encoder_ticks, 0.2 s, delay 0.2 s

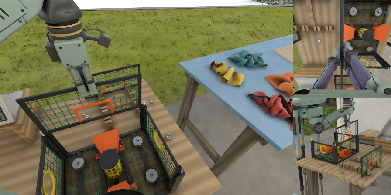R joints -62 112 54 112 54 112 27, 573 -4 296, 0 1 -100, -100 1 0, 5. Torso joints 617. Base. Head -24 44. Camera 231 -33 551, 66 -29 -69, -41 -91 0
1340,3327,2663,3319,2663,3321,2355,5,617,0,0,2048,1774,2547

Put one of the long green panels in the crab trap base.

1343,3323,2666,3328,2664,3310,2347,0,617,0,0,2048,1773,2547
